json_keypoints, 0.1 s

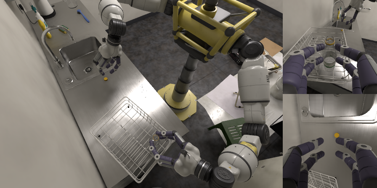R 759 -269 152, 38 -12 -92, -92 5 -39, 44, tips 30 -35 234, 29 34 235, -29 35 234, -29 -35 234. L 830 363 167, 18 -91 -37, -98 -21 6, 35, tips 30 30 234, 29 -31 234, -29 -38 234, -29 37 234. Camera 1032 468 1024, -33 -40 -86, -76 64 0
{"right": {"points": [713.5, -254.1, 262.0, 788.7, -270.5, 164.6, 730.1, -267.0, 139.6], "thumb": [29.7, -35.0, 234.1], "index": [29.5, 34.4, 234.7], "middle": [-29.5, 34.6, 234.5], "ring": [-29.5, -34.9, 234.5]}, "left": {"points": [808.7, 472.2, 211.4, 803.0, 356.7, 169.1, 856.6, 368.4, 165.7], "thumb": [29.9, 29.5, 233.9], "index": [29.5, -31.1, 234.1], "middle": [-29.5, -38.4, 234.4], "ring": [-29.5, 36.8, 234.0]}}

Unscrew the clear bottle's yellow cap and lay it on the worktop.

{"right": {"points": [713.4, -254.1, 262.1, 788.7, -270.4, 164.7, 730.0, -267.0, 139.7], "thumb": [29.7, -35.5, 234.1], "index": [29.5, 34.3, 234.8], "middle": [-29.5, 34.1, 234.5], "ring": [-29.5, -34.2, 234.4]}, "left": {"points": [807.1, 476.0, 214.8, 788.3, 357.9, 172.9, 867.8, 375.2, 167.8], "thumb": [29.9, 48.5, 233.9], "index": [29.5, -49.1, 234.1], "middle": [-29.5, -53.4, 234.4], "ring": [-29.5, 52.8, 234.0]}}
